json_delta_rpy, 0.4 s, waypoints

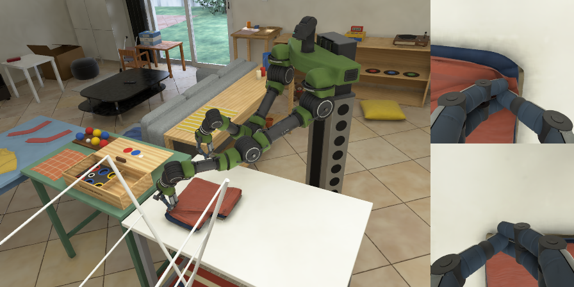R 599 58 926, 0 0 -100, -83 56 0, 0, tips 0 -2 141, 12 3 146, -12 3 146. L 821 294 840, 0 0 -100, 71 -70 0, 0, tips 0 2 142, 12 -2 145, -12 -3 145. Base. Camera 750 1464 1852, -12 -85 -52, -98 20 -9

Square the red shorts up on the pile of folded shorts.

{"right": {"position": {"x": 0.3, "y": -0.4, "z": 0.5}, "rotation": {"roll": -0.3, "pitch": 0.2, "yaw": -0.4}, "thumb": {"thumb_x": 0.0, "thumb_y": -3.9, "thumb_z": 1.7}, "index": {"index_x": 0.0, "index_y": 1.7, "index_z": 0.7}, "middle": {"middle_x": 0.0, "middle_y": 1.5, "middle_z": 0.8}}, "left": {"position": {"x": -0.5, "y": 0.5, "z": -6.9}, "rotation": {"roll": -0.2, "pitch": -0.4, "yaw": 0.1}, "grip": 0.01, "thumb": {"thumb_x": 0.0, "thumb_y": -22.7, "thumb_z": -15.2}, "index": {"index_x": 0.0, "index_y": 19.9, "index_z": -12.0}, "middle": {"middle_x": 0.0, "middle_y": 18.6, "middle_z": -11.2}}, "base": {"forward": 0.2, "left": -0.2, "turn_left": 0.0}}
